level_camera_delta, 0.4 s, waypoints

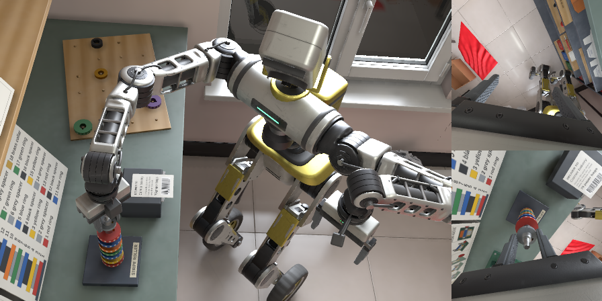R -172 1110 642, 0 100 0, 72 0 69, 38. L 346 1038 578, 0 100 0, -72 0 69, 110. Base. Camera 1323, 7 78 62, 100 -9 0

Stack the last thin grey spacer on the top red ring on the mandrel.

R500511500500500500462 B500500500
